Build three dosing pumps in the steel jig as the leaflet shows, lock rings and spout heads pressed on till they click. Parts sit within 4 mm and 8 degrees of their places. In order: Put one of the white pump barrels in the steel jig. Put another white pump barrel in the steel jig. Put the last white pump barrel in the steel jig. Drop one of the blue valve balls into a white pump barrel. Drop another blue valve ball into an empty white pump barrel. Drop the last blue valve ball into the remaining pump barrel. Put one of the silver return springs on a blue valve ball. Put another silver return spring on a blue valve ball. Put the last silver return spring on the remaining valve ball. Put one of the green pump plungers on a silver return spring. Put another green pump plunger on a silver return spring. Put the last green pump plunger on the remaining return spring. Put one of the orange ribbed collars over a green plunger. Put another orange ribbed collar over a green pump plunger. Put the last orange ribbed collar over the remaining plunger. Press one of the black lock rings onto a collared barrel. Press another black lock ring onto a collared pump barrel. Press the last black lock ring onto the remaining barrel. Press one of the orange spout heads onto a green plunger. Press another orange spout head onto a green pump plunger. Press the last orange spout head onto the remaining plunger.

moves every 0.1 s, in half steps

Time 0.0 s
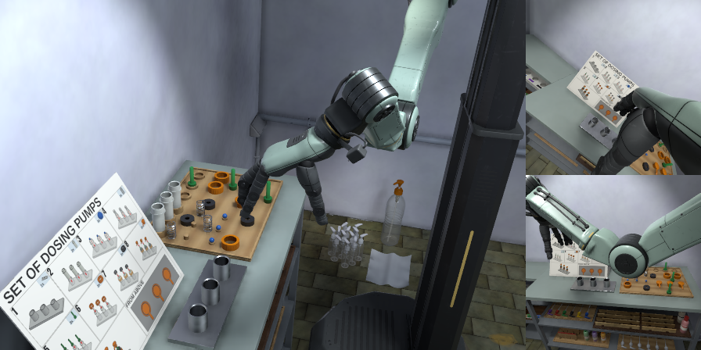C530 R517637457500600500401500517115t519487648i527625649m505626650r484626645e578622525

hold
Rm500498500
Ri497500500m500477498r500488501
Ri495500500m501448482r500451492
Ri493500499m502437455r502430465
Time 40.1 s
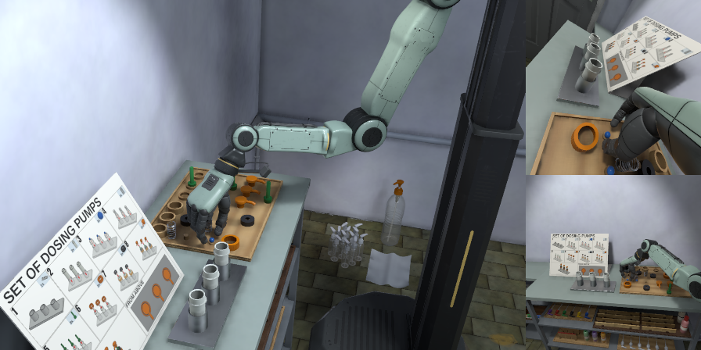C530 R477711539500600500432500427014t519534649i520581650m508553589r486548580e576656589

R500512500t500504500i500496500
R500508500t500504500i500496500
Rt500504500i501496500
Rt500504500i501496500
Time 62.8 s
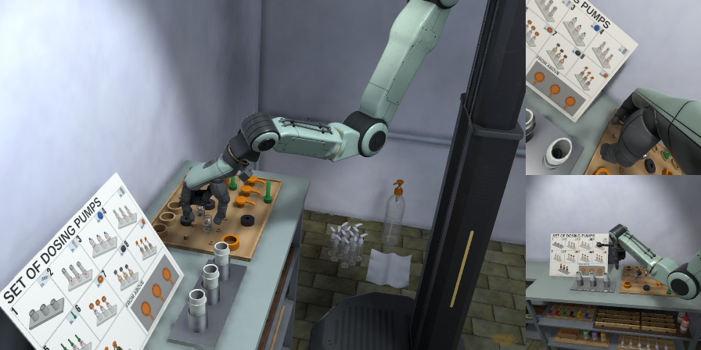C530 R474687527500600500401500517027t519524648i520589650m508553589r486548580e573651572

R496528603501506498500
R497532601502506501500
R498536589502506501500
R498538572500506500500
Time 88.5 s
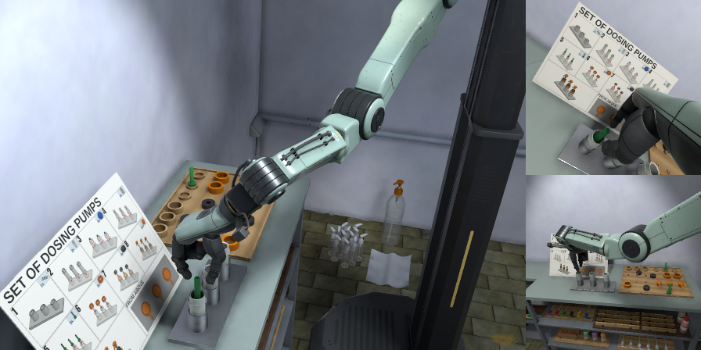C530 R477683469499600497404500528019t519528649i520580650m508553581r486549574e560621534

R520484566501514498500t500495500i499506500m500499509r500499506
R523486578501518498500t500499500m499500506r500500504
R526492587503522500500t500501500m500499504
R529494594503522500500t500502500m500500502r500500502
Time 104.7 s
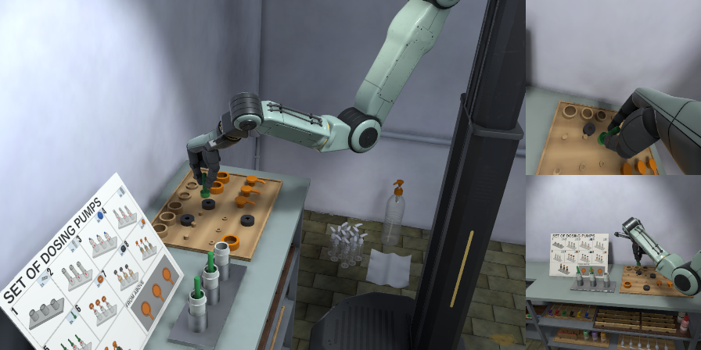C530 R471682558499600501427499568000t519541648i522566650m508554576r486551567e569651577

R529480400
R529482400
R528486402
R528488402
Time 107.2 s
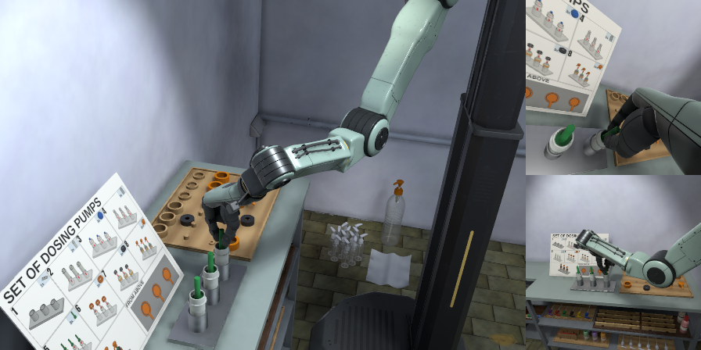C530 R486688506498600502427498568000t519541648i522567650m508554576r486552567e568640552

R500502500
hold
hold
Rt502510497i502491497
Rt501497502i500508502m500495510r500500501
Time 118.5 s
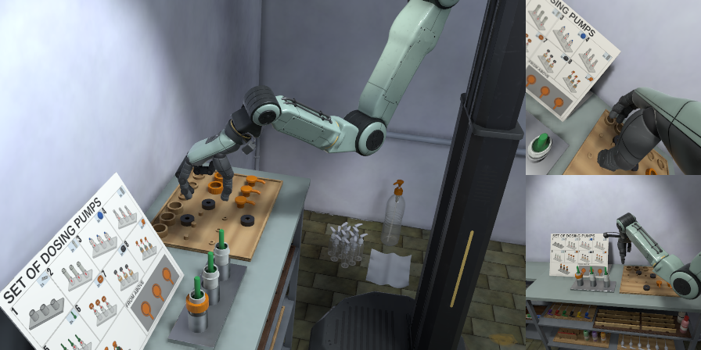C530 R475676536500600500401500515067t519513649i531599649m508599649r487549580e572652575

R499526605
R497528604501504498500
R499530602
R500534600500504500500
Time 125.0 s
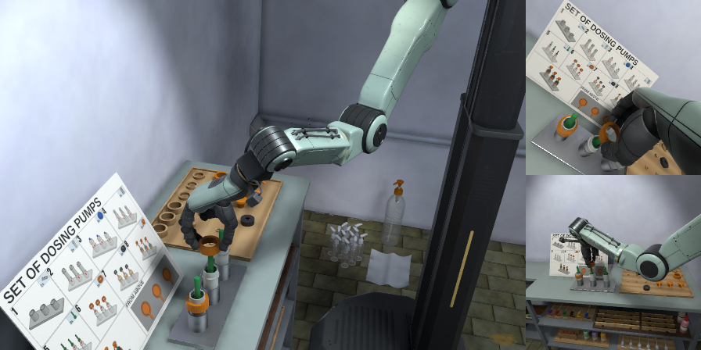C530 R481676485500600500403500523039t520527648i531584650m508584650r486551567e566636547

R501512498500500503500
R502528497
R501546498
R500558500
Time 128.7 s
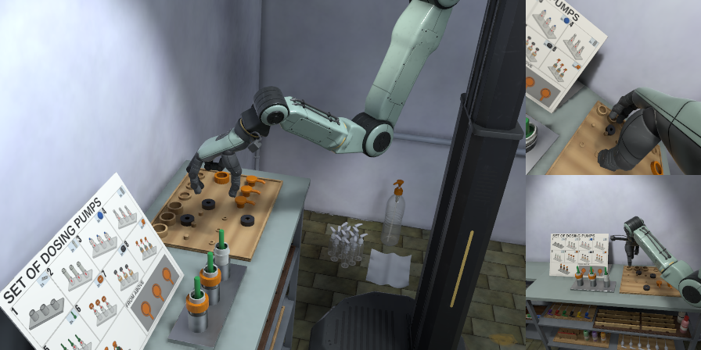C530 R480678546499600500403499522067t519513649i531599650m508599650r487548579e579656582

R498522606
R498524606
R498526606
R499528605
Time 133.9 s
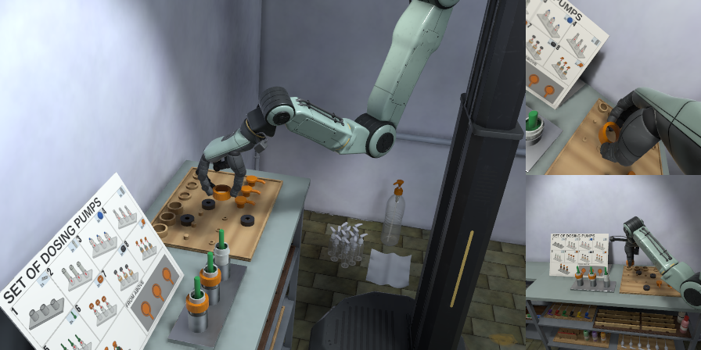C530 R484677539500600500403500523039t520526649i530583650m508583650r486552567e581656581

R507476394
R507480394
R507484397
R507492407
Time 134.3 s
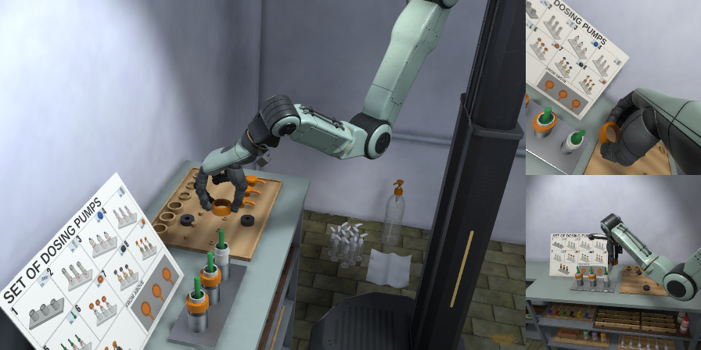C530 R485673516500600500403500523039t520526649i530583650m508583650r486552567e574650568

R505502425
R503512451
R501516474
R500512490
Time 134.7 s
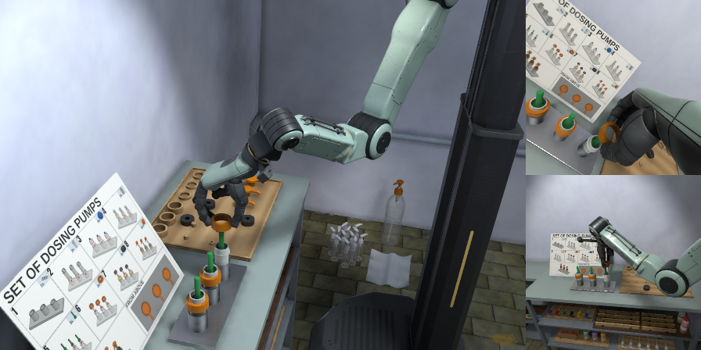C530 R486676506500600500403500522039t520526649i530583650m508583650r486552567e573647561

hold
hold
hold
R500512500501500498500t500516497
R501528498502500497500
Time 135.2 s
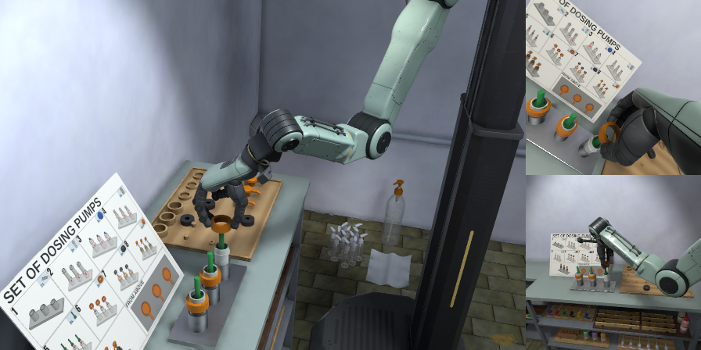C530 R486676506500600500403500522039t520526649i530583650m508583650r486552567e573647561

R500546497502500497500
R500558500
R502558501
R502548501
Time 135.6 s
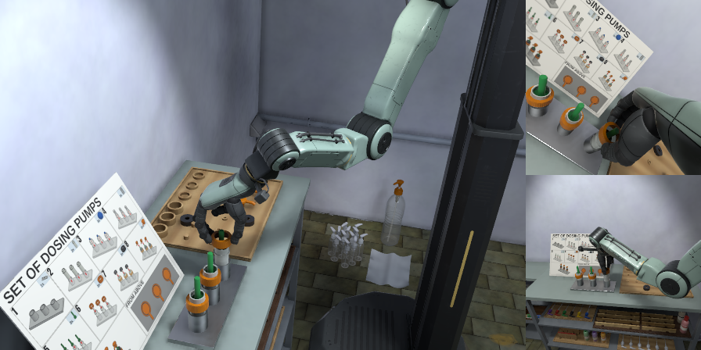C530 R486688506502600502403502522039t519526649i530583650m508584650r486552567e574648562

R500534500
R500522500
R500520500
R500518500
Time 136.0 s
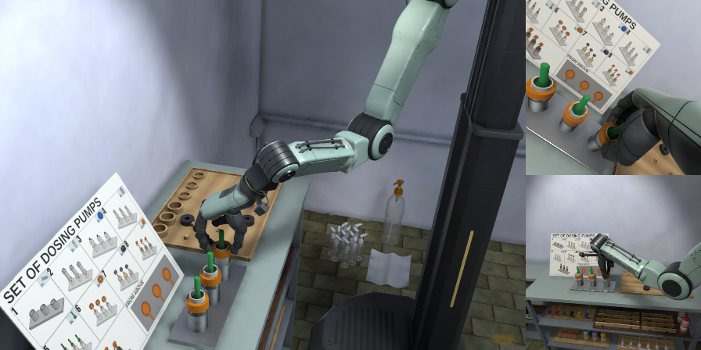C530 R486694506502600502403502522039t519526649i530583650m508584650r486552567e575649563

R500510500
hold
hold
R500500500t501512498i500494499m500494498
R500502500t500504500i500498500m500498500
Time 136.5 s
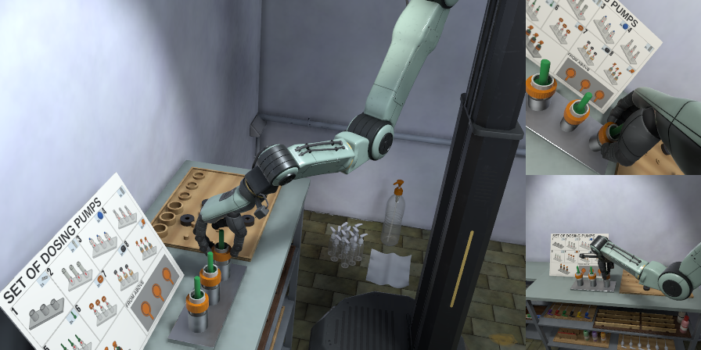C530 R486696505502600501403502522039t519526649i531583650m508584650r486552567e575649563

Rt500499500i500501500m500501500
hold
Ri500501500m500501500
R500498503t500499500i500501500m500501500
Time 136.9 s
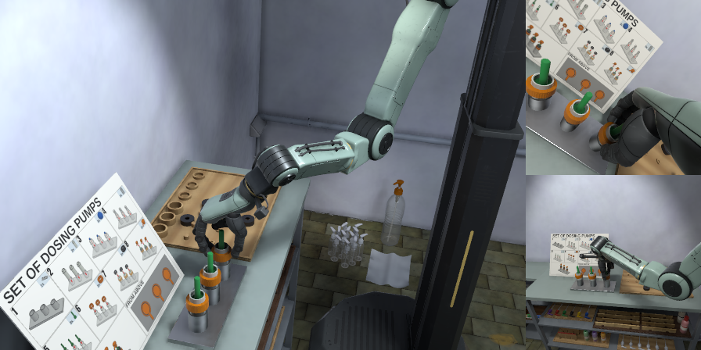C530 R486696505502600501403502522042t519524649i531585650m508585650r486552567e575649563

R501484506500496500500t500497500i500503500m500503500
R502468511500490500500t500493500i500508500m500508500r500498503
R508466530500480500500t501492500i500510500m500510500r500497507
R513476554500472500500t501496500r500497508
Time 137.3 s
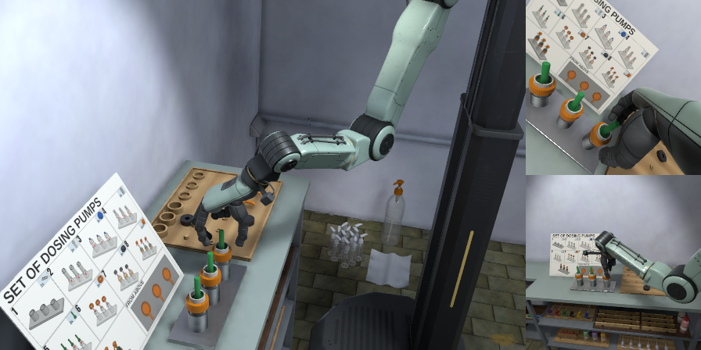C530 R487690510502600502401501511059t519516649i531594650m508594650r487549572e576651567

R517488566500468500500r500498507
R518496572498466499500r500499505
R516502570498466499500
R515508569499468502500r500500502
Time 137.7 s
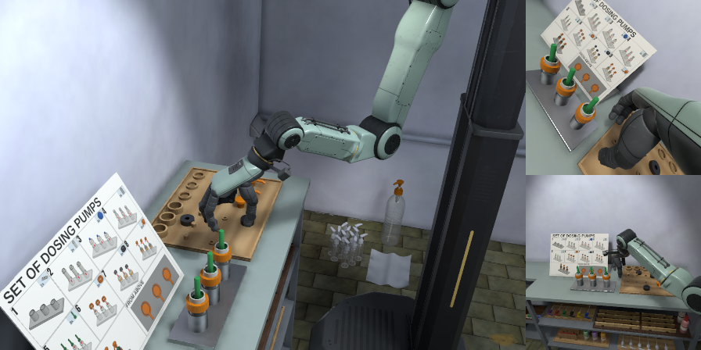C530 R490689525501600501401501485060t519516649i531595650m508596650r487548579e585657580

R517512569499468502500
R517514569500468500500
R516516568500468500500
R516520568500468500500
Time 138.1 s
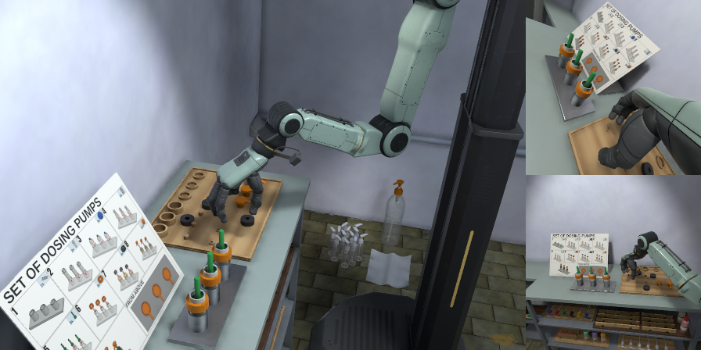C530 R494692539500600501407500464060t519516649i531595650m508596650r487548579e593660591

R516522568500468500500
R515524565500468500500
R515528562498468499500
R515534562500468500500
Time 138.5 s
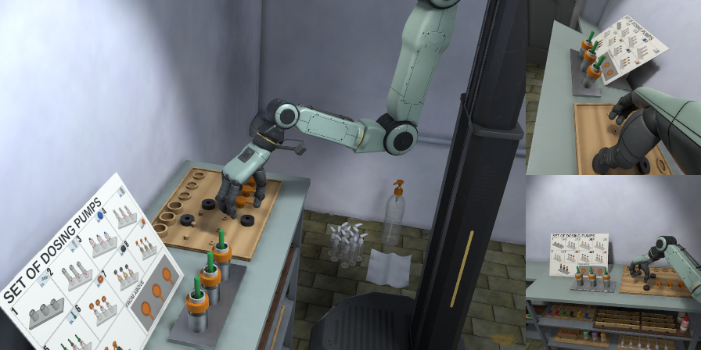C530 R497697553500600500419500442060t519516649i531595650m508596650r487548579e600661596

R512538555500468500500
R510540544501472498500
R506536529501484498500
R504528515
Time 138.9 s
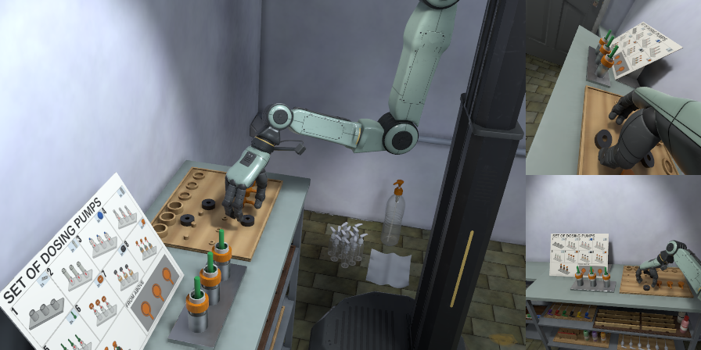C530 R500706563500600500432500427060t519516649i531595650m508596650r487548579e601662598

R502516504
hold
hold
hold
R500510500t500504500i500496500m500496500
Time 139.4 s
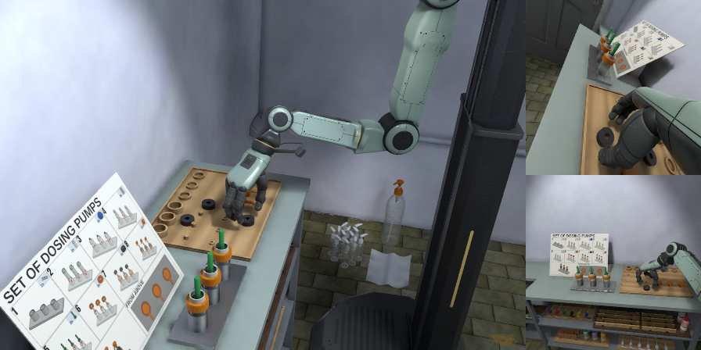C530 R500708563500600500431500427060t519516649i531595650m508596650r487548579e602662598

R500520500t500505500i500495500m500494500
R500520500t500505500i500495500
R500516500t500504500i500495500m500494500
R500512500t500504500i500495500m500494500
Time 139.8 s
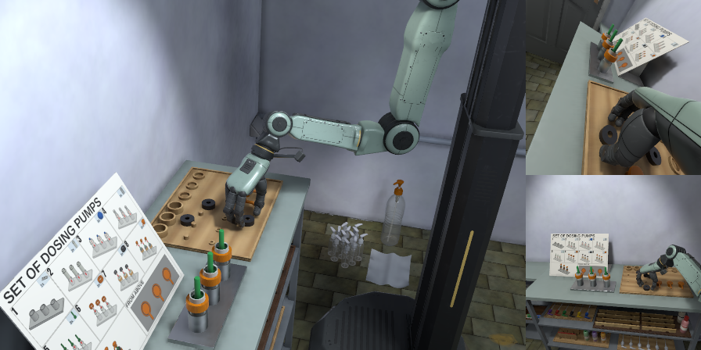C530 R500712563500600500431500427049t520522649i531589650m508590650r487548579e602662598

R500508500t500504500i500495500m500494500
Rt500504500i500495500m500494500
Rt500504500i500495500m500494500
Rt500504500i500495500m500494500
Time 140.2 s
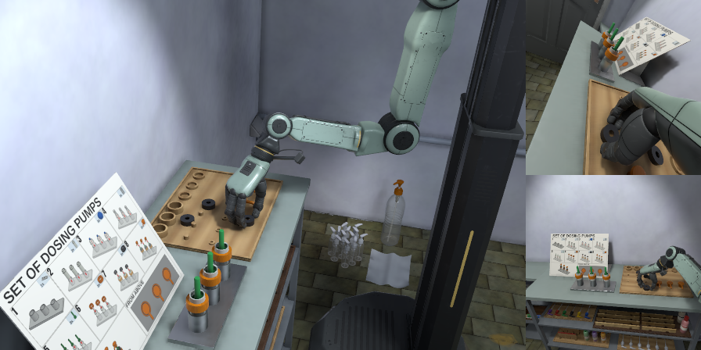C530 R500713563500600500431500427037t520526649i531583650m508581650r487548579e602662598

Rt500505500i500495500m500494500
Rt499500500i500495500m500499499
Rt500502500i500499500m500498499
Rt500509498i499498499m500495498r500500499
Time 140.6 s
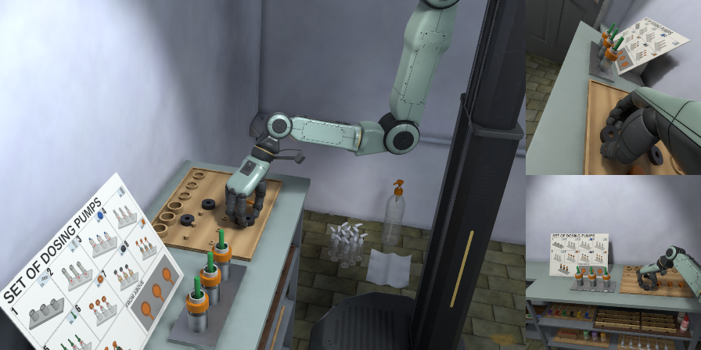C530 R500713563500600500431500427034t519526649i531579650m508579650r487548579e602662598

Rt501516497i499496499m500493498r500500497
Rt501518496i499493498m500491497r500500496
Rr500500496
R500496500i499492498m499490497r500500497
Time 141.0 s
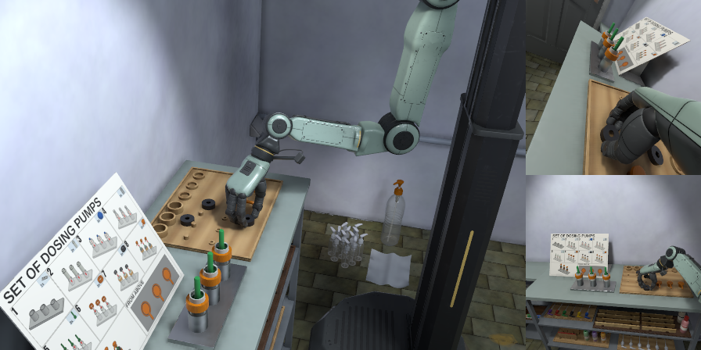C530 R500713563500600500431500427031t520529649i531579650m508579650r487548575e602662598

R500476497r500500497
R499452492500502500500r500501497
R495430477500506500500
R490416459500508500500r500501497
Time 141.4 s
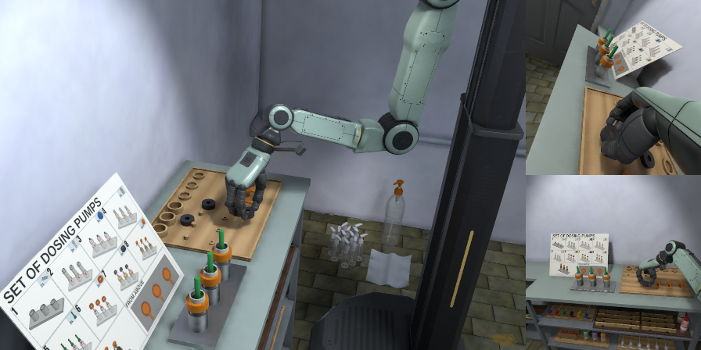C530 R499703561500600500430500429031t520529649i531579650m507579650r487549572e601661598

R486416441500508500500
R482424426500508500500r500501497
R480434414500508500500
R479440409498508499500
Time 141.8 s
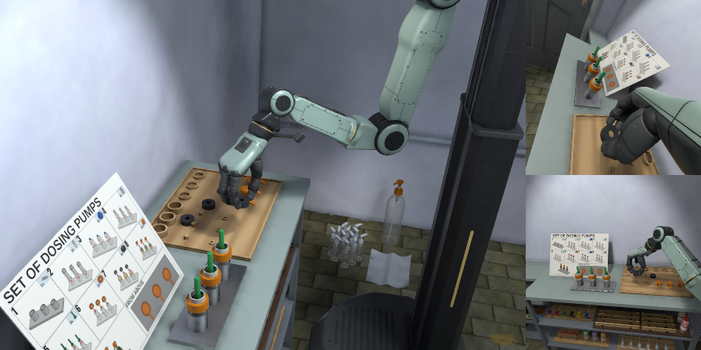C530 R496688548499600500426500433031t520529649i531579650m507578650r487550569e591660593

R478446406498510499500r500502499
R477452405500510500500
R476458402500508500500
R478462401498508499500
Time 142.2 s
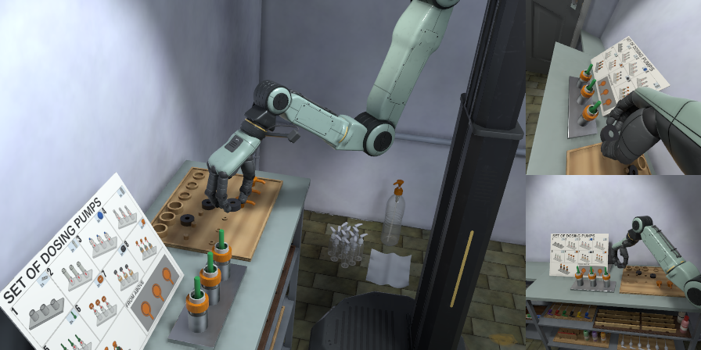C530 R490676524500600501421501439031t520529649i531579650m507578650r487552567e579656583

R477466398497508500500
R477470398499508502500
R475474397499510502500
R475480397499510502500
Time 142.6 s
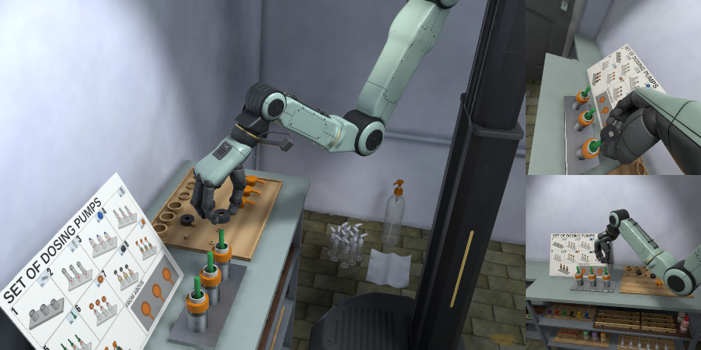C530 R485669501501600500416501445031t520529649i531579650m507578650r487552567e569648569

R475486394499508502500
R475492394499508502500
R477502398499508502500
R477514405498508503500
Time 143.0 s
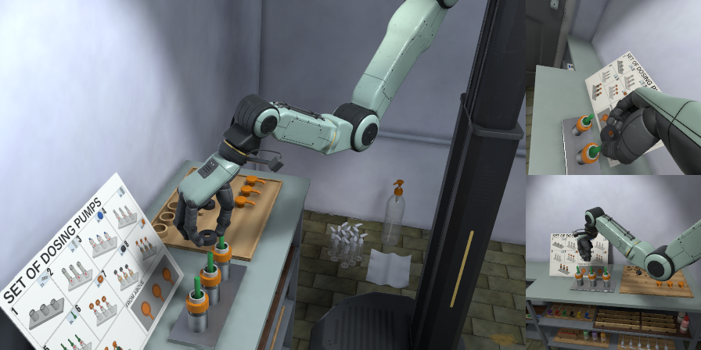C530 R480667478501600501413501451031t520529649i531579650m507578650r487552567e562637553

R481528423498508503500
R486536444499506502500
R490536469
R495530489
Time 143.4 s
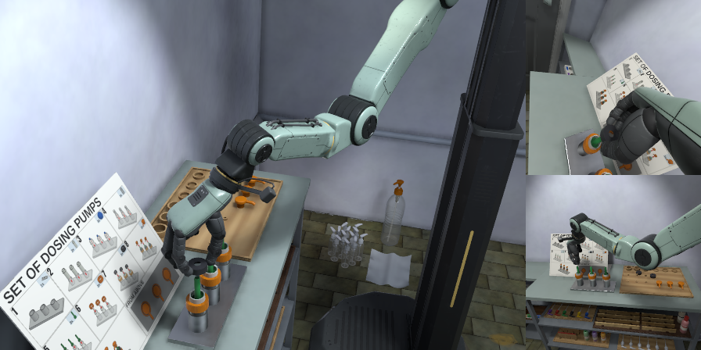C530 R476674464501600501411501454031t520529649i531579650m507578650r487552567e559629544

R500520500
R499508502
hold
hold
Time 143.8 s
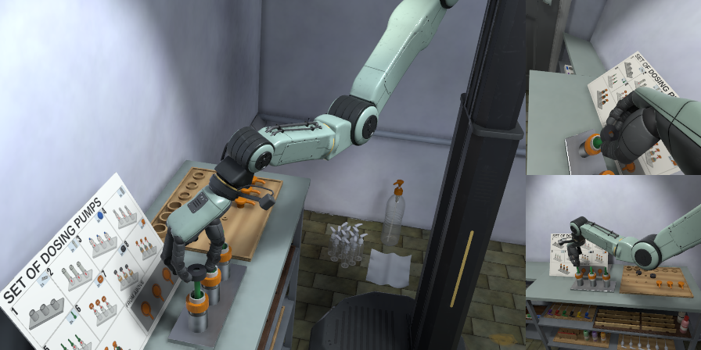C530 R476676464500600500411500454031t520529649i531579650m507578650r487552567e559629544

hold
hold
R500500503
R500500503
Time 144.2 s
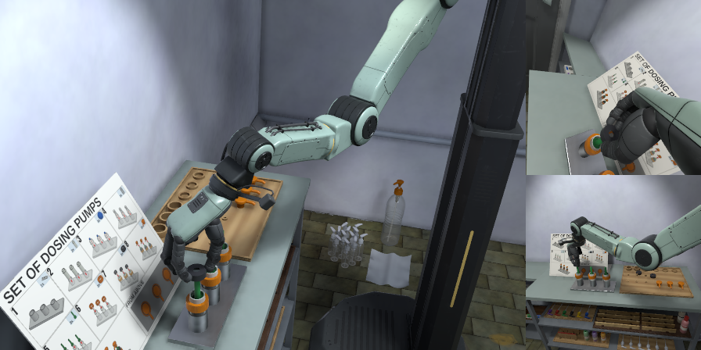C530 R476676464500600500411500454031t520529649i531579650m507578650r487552567e559630545

hold
hold
R502510501500500503500
R503522502
R503524502
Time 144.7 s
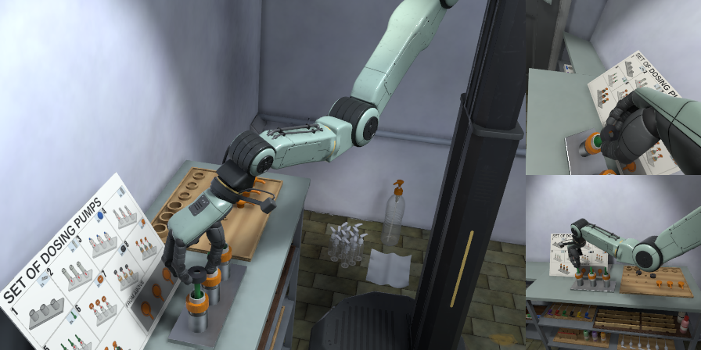C530 R476679465499600500411499454031t520529649i531579650m507578650r487552567e560631545

R500518500
R498522499
R500530500
R500532500
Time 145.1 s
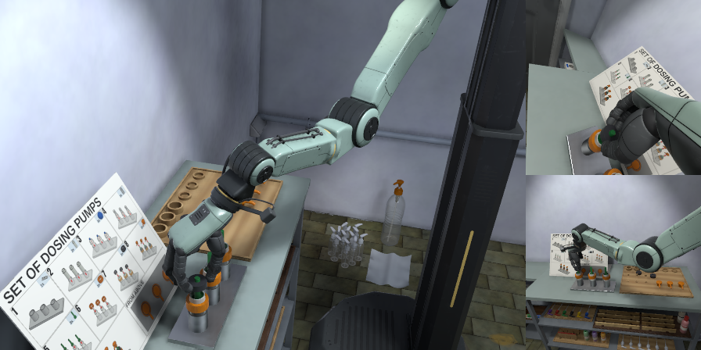C530 R476684465499600500411499454031t520529649i531579650m507578650r487552567e560631545

R500530500
R500524500
R502520501
R500510500
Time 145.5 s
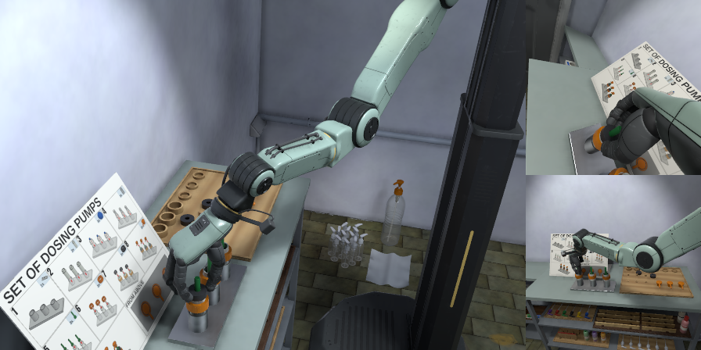C530 R476690464499600500411499454031t520529649i531579650m507578650r487552567e560631545

hold
hold
hold
hold
R500504500t500520495i499490497m500489496
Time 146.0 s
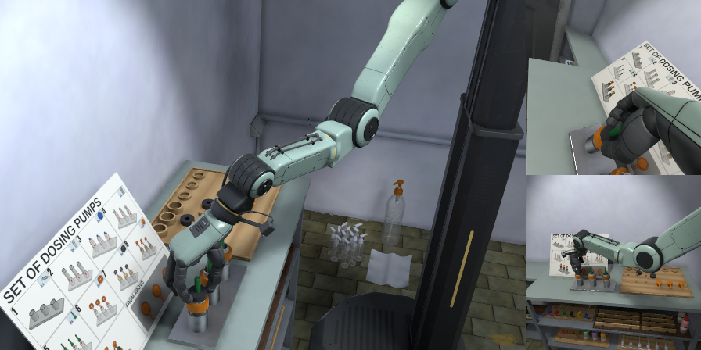C530 R476691464499600500411499454031t520529649i531579650m507578650r487552567e560631545

R500508500t502532490i498485495m500484493r500499501
R500510500t503537487i497482494m500481492
R500512500t503537487m499480492
R502518501t502534489i498485495m499482492r500501499
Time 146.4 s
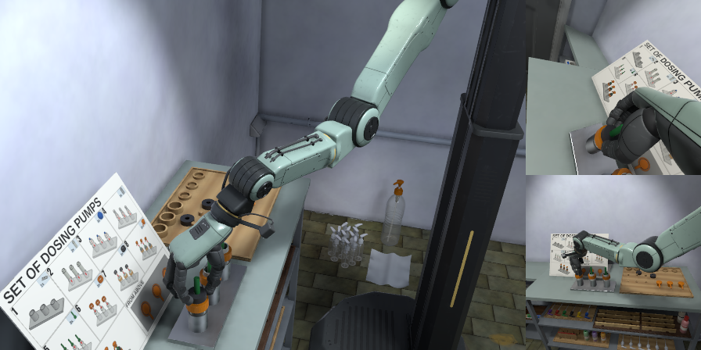C530 R476692464498600500411499454029t520530649i531577649m508578650r487551568e560631545

R500524503t503537487i498483495m499480492
R500528503
R500532503
hold
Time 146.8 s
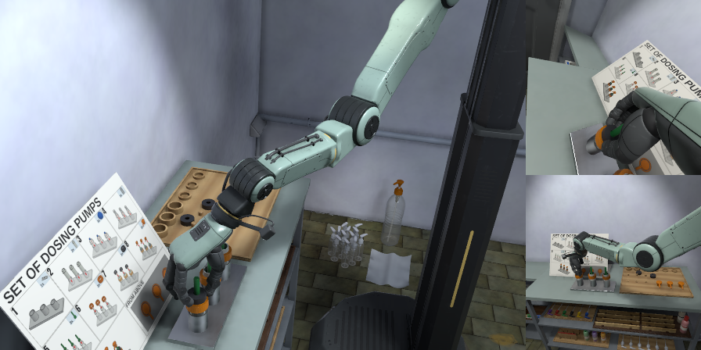C530 R476693464498600499411498454029t519529649i531576649m508578650r487552567e560630545

R502530504
hold
hold
hold
R502522504t502520496i498492498m500490497
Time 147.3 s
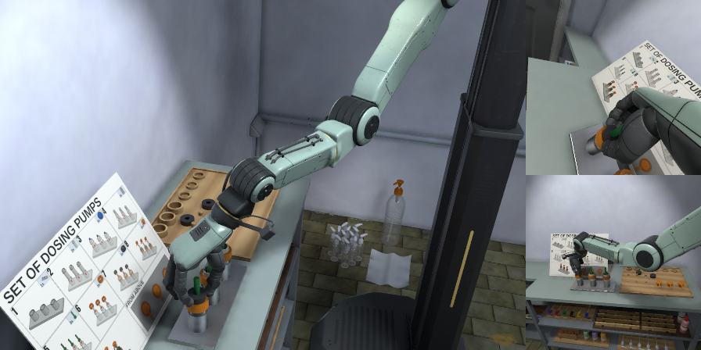C530 R476693464498600499411498454028t519529649i531576649m508578650r487552567e560630545

R504514505t500501500i500500501m500499500
R502508504t500499500i500501500m500501500
R502502504
R502500504t500500499i500500499m500501500
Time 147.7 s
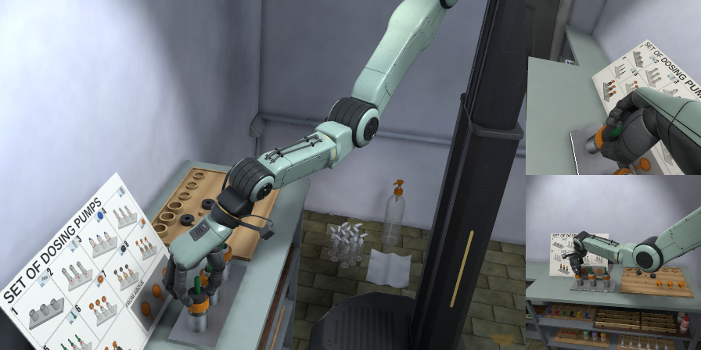C530 R476692464499600500411499454033t519527649i532578650m508580650r487552567e560631545

Ri500501500m500501500
Rt500496500i500505500m500505500r500500501
R499496502t500494500i499511500m500510500r500498505
R500480503500502500500t500492500i499514500m500512500r500499506
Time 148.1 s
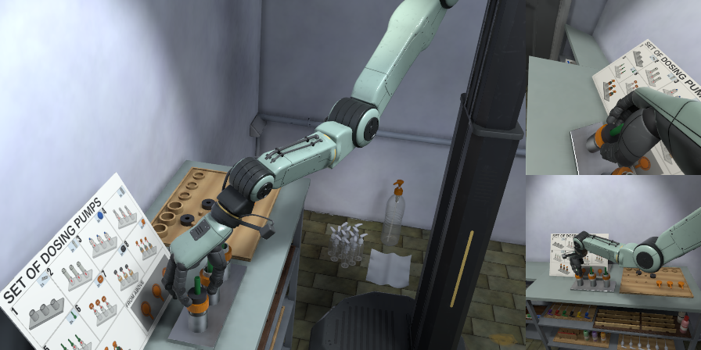C530 R476692465499600500411499454042t519523649i531583650m508585650r487551569e560631545

R501458506500504500500t500492500i499512500m500510500r500499506
R500446517500508500500t500495500i500507500m500506500r500499506
R498446533500510500500r500498505
R498452555501512498500r500498504
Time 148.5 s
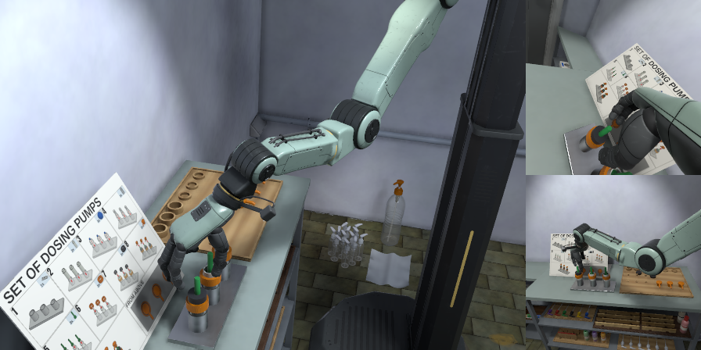C530 R476682468498600500409498459060t519516648i531595650m508595650r487549577e561634548

R494458574501514498500
R495470590501514498500r500500502
R495480600501514498500r500500501
R495490607501516498500
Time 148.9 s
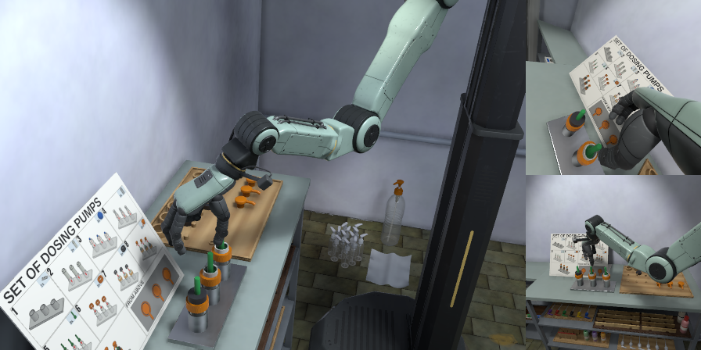C530 R475674487499600500405499469061t519516648i531596650m508596650r487548580e564641557

R495498607503516500500
R495506607503516500500
R493510606501516498500
R493514606501516498500
